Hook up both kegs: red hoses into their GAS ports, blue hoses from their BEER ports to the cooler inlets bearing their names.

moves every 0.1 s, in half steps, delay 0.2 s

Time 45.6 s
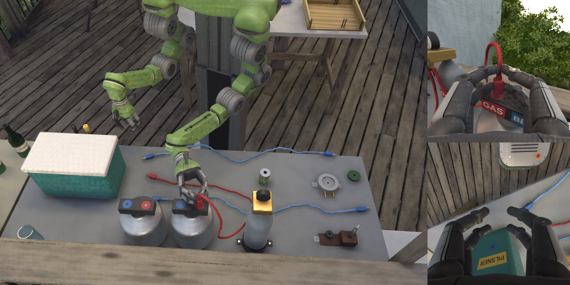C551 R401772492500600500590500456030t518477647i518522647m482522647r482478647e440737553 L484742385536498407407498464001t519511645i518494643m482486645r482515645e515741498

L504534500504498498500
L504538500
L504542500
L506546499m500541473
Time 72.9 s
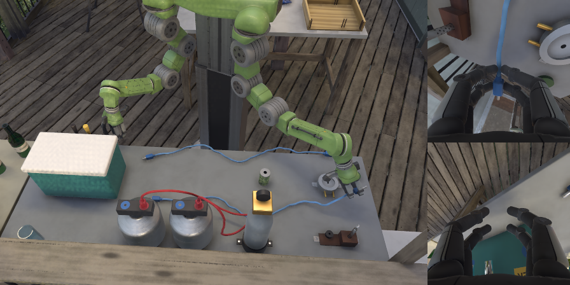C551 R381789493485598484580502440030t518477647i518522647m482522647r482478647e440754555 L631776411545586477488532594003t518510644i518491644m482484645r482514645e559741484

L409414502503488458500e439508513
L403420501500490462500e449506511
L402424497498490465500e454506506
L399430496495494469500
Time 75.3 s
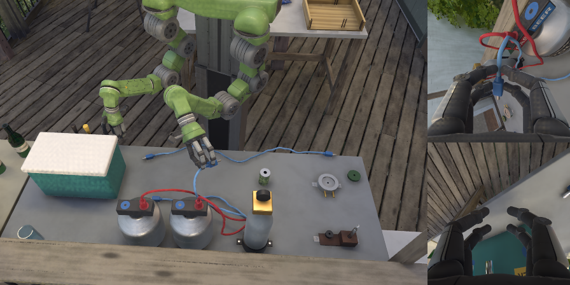C551 R381789493485598484580502440030t518477647i518522647m482522647r482478647e440754555 L488729409536555425458582540003t518510644i518491644m482484645r482514645e510743495

L433508488463508560500
L443510482465508559500
L456510476466508560500
L471510466466506560500
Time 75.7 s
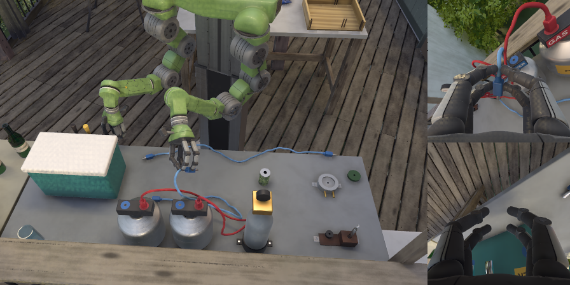C551 R381789493485598484580502440030t518477647i518522647m482522647r482478647e440754555 L471731406510543410427565523003t518510644i518491644m482484645r482514645e512749500

L485508458466506560500
L500508448468506560500
L514508441470504556500
L519508445477504546500
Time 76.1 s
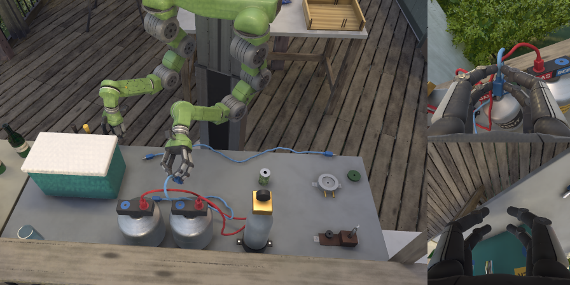C551 R381789493485598484580502440030t518477647i518522647m482522647r482478647e440754555 L465732398492521402406532514003t518510644i518491644m482484645r482514645e518757504

L515506456483504536500
L510504472489502522500
L506502486492500511500
L504500495
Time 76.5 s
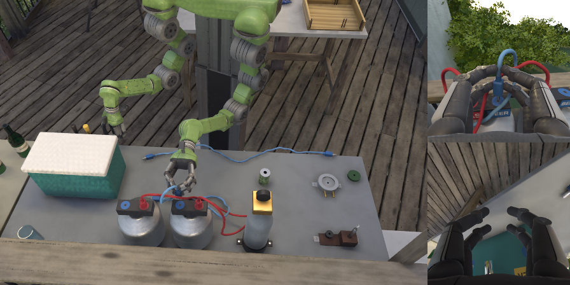C551 R381789493485598484580502440030t518477647i518522647m482522647r482478647e440754555 L468733387486503401401503514003t518510644i518491644m482484645r482514645e522761504

hold
hold
hold
L500498500501500502500
hold
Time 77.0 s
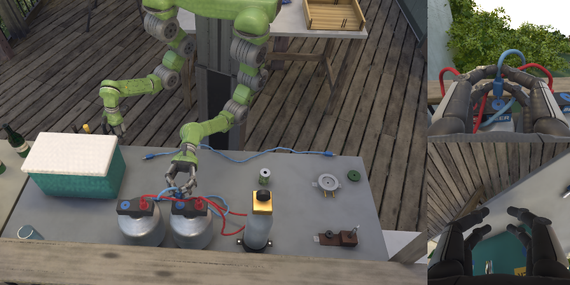C551 R381789493485598484580502440030t518477647i518522647m482522647r482478647e440754555 L468733386487500401401501513003t518510644i518491644m482484645r482514645e522762503

L502502499
L503506501498500501500
L502508499499500503500
L502510499
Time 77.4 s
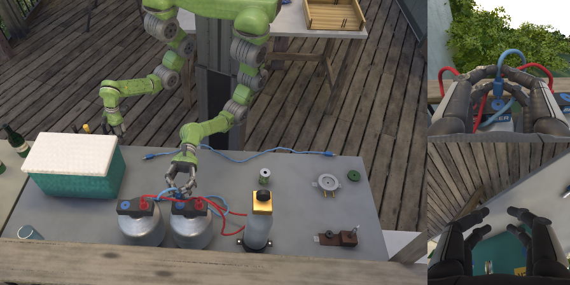C551 R381789493485598484580502440030t518477647i518522647m482522647r482478647e440754555 L468734386487500401401500513003t518510644i518491644m482484645r482514645e522762503

L504510498
L504510498499500503500
L502510499
L501510502
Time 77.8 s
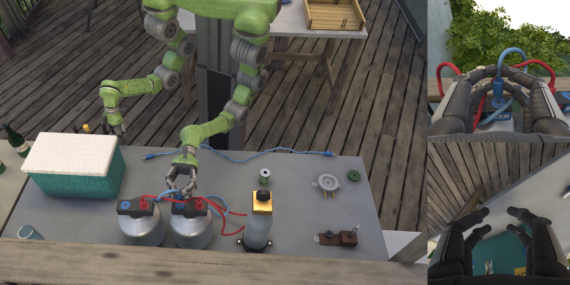C551 R381789493485598484580502440030t518477647i518522647m482522647r482478647e440754555 L468736385487500401401499513003t518510644i518491644m482484645r482514645e522763503

L501510502
L501510502
L503510501
L503510501
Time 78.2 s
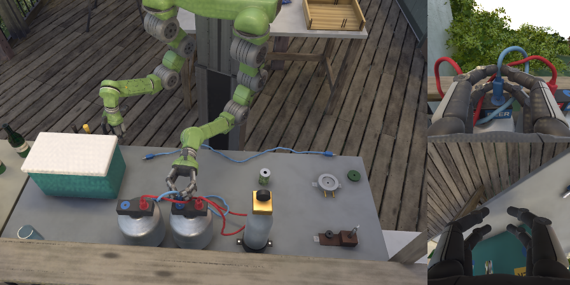C551 R381789493485598484580502440030t518477647i518522647m482522647r482478647e440754555 L468739385487500401401498513003t518509644i518491644m482484645r482514645e523763504

L501512502i500535475
L501516502
L502520499
L502522499
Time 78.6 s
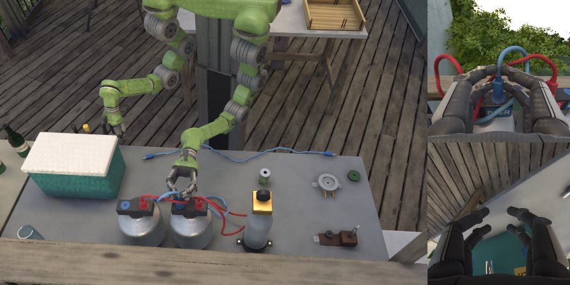C551 R381789493485598484580502440030t518477647i518522647m482522647r482478647e440754555 L468740385487499401401498513003t518509644i518491644m482484645r482514645e523764504

L502518499
L503522501
L502526499
L502530499
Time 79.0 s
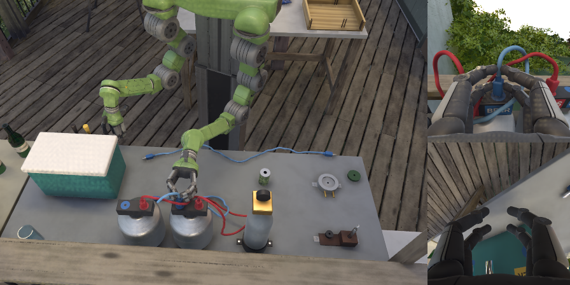C551 R381789493485598484580502440030t518477647i518522647m482522647r482478647e440754555 L468741385487498401401498514003t518509644i518491644m482484645r482514645e523764504

L502534499
L501538497r500459473
L501542497
L501546497
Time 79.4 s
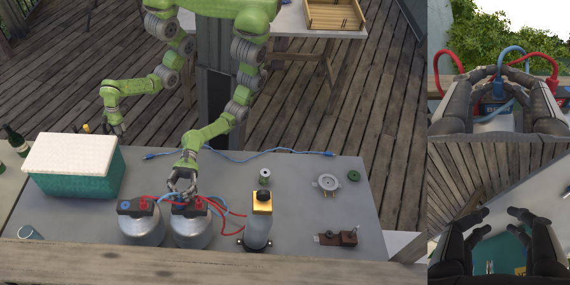C551 R381789493485598484580502440030t518477647i518522647m482522647r482478647e440754555 L468742386487497401401498514003t518509644i518491644m482484645r482514645e523765505

L501550497
L503554496
L503560496
L497504495500500500500
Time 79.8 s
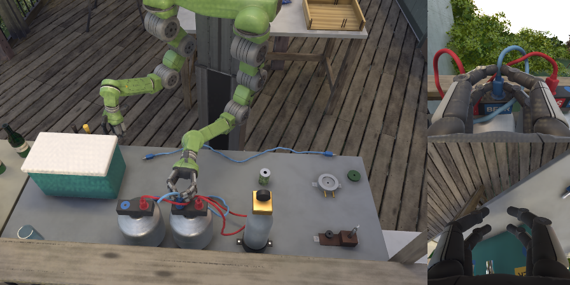C551 R381789493485598484580502440030t518477647i518522647m482522647r482478647e440754555 L468742386487496401401497513003t518509644i518491644m482484646r482514645e523765505

hold
hold
hold
hold
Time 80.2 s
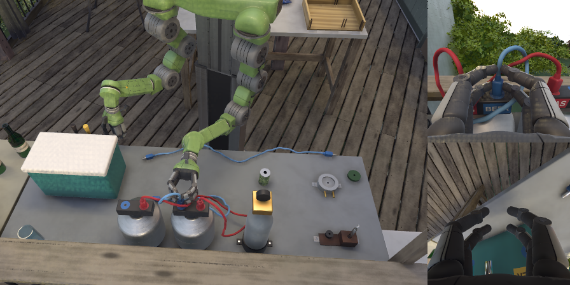C551 R381789492485598484580502440030t518477647i518522647m482522647r482478647e440754555 L469743385487496401401498513003t518509644i518491644m482483646r482513645e523765505

hold
L496494500
L496486500
hold
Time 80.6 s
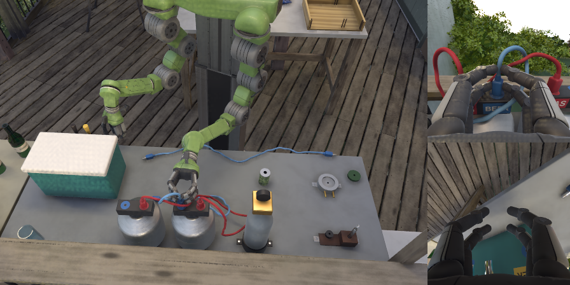C551 R381789493485598484580502440030t518477647i518522647m482522647r482478647e440754555 L469743385487496401401499513003t518509644i518491644m482483646r482512645e523765505

hold
hold
L500496504500500500500
hold
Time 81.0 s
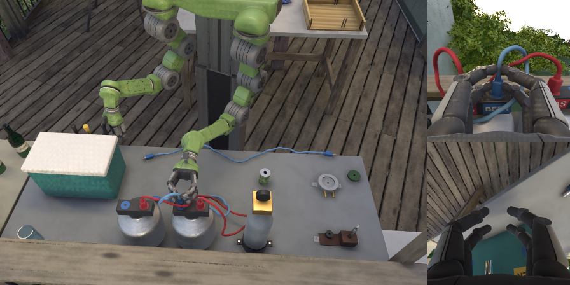C551 R381789492485598484580502440030t518477647i518522647m482522647r482478647e440754555 L469742384487497401401499513003t518509644i518491644m482483646r482512645e523765505

hold
hold
Lm500544472r500461474
Lt500481490i500528482m500538479r500468481
Lt500497498i500509495m500518493r500487494
